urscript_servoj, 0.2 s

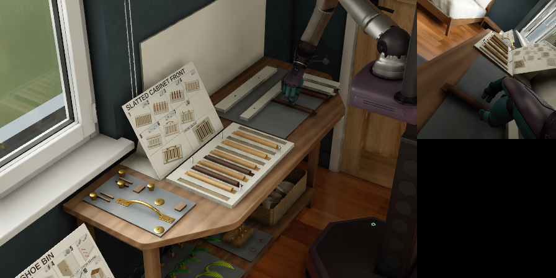R joints 27 72 -2 81 -135 -57 28, 480 -113 46, 0 4 -100, 2 100 4, 23, tips 14 28 124, 24 66 125, 6 65 125, -10 40 66, -21 39 59. Torso joints 796. Base. Camera -543 1997 1382, 48 -69 -55, -83 -56 -1
servoj([0.4694, 1.2502, -0.0399, 1.4224, -2.3552, -0.9944, 0.4850])
rq_move(194)
set_thumb([0.014, 0.028, 0.124])
set_index([0.024, 0.066, 0.125])
set_middle([0.006, 0.065, 0.125])
set_ring([-0.010, 0.040, 0.066])
set_little([-0.021, 0.039, 0.059])
set_torso([0.796])
set_base([0.000, 0.000, 0.0000])

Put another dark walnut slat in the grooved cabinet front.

servoj([0.4732, 1.2778, -0.0391, 1.4170, -2.3473, -0.9718, 0.4633])
rq_move(193)
set_thumb([0.015, 0.028, 0.124])
set_middle([0.006, 0.066, 0.125])
